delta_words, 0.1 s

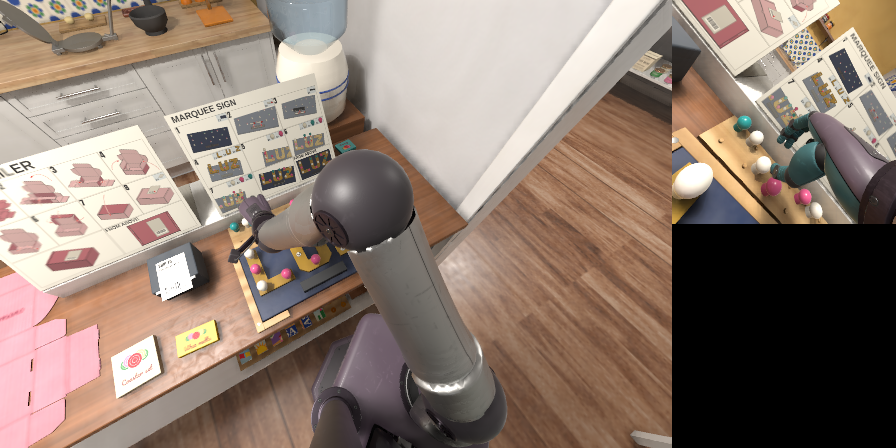R -242 641 407, -8 92 39, -65 -34 67, 32, tips 15 24 125, 23 71 126, 7 70 125, -10 40 66, -21 39 60. Base. Camera 718, 0 86 51, 100 0 0

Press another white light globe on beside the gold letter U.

R right 2 down 27 open 1t500500500i500500500m500500500r500500500l500500500 B500500500
